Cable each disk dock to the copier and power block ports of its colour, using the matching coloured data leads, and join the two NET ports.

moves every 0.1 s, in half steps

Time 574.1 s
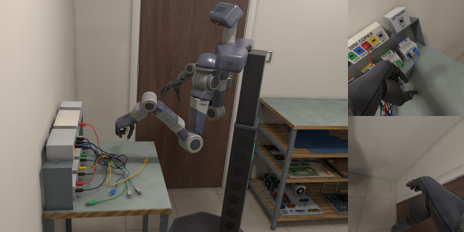C522 R506683780500600500404500529096t515488623i521606624m504606625r487607622l472604602e574686742 L455682623501598521600500496011t515471625i515434625m506457574r490460566l479461559e534684627

L491556497491534501500
L492552493490534503500
L494544493490534503500
L496538494490532503500
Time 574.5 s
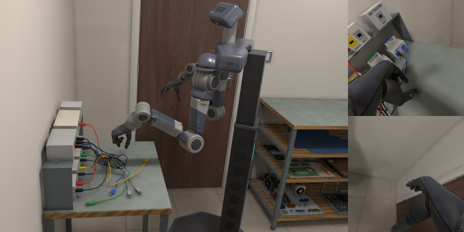C522 R506683780500600500404500529096t515488623i521606624m504606625r487607622l472604602e574686742 L453695622505599512594499466011t515471625i515434625m506457574r490460566l479461559e535684627

L496532494492528504500
L497524497497518503500
L499516497
L501510498
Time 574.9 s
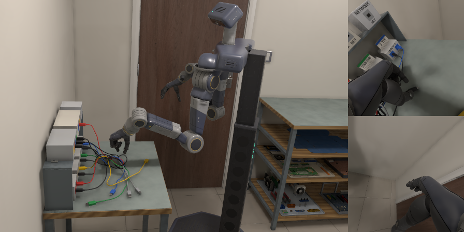C522 R506683780500600500404500529096t515488623i521606624m504606625r487607622l472604602e574686742 L452700621505599509590500456011t515471625i515434625m506457574r490460566l479461559e534684627

hold
hold
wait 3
L500498500
hold
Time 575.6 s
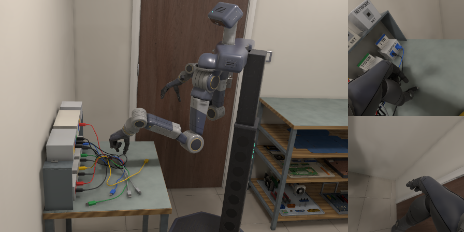C522 R506683780500600500404500529096t515488623i521606624m504606625r487607622l472604602e574686742 L452700621505599509590500456011t515471625i515434625m506457574r490460566l479461559e534684627

hold
hold
L500512496505500504500
L497526490512500509500
L498530489514500509500
